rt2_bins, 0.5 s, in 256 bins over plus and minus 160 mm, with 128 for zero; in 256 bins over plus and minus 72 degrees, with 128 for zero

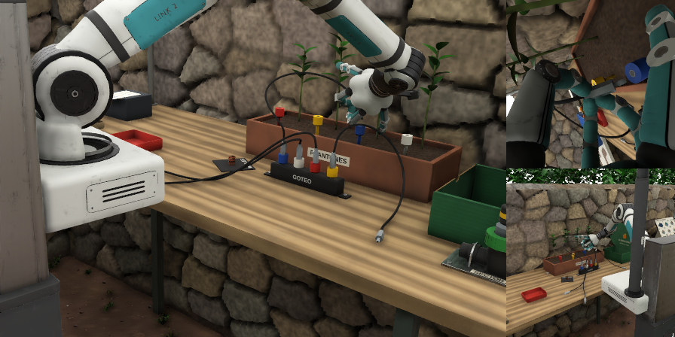R 772 -6 179, 40 77 -50, -89 20 -41, 5, tips 0 -12 132, 89 -29 146, 7 10 132, -4 5 132, -96 -31 142. Base. Camera -331 -832 476, 65 69 -33, 73 -68 4

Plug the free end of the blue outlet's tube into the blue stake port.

0 130 130 121 129 128 128 255 128 126 130 128 128 128 130 130 130 127 130 130 128 128 128 128 128 128
